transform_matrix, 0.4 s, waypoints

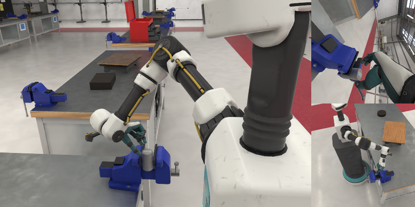R 270 -535 1070, -58 -1 -82, -5 -100 5, 60, tips 15 9 125, 24 84 126, 6 84 125, -10 40 66, -21 39 60. Camera 120 363 1639, 9 -92 -39, -100 -9 -2
matrix: 0.816 -0.047 -0.577 0.270 -0.068 -0.998 -0.013 -0.535 -0.575 0.050 -0.817 1.070; gripper: 0.060; thumb: 0.015 0.009 0.125; index: 0.024 0.084 0.126; middle: 0.006 0.084 0.125; ring: -0.010 0.040 0.066; little: -0.021 0.039 0.060

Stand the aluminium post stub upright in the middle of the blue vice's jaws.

matrix: 0.816 -0.057 -0.575 0.246 -0.069 -0.998 0.001 -0.535 -0.574 0.039 -0.818 1.037; middle: 0.006 0.085 0.125; ring: -0.010 0.040 0.065
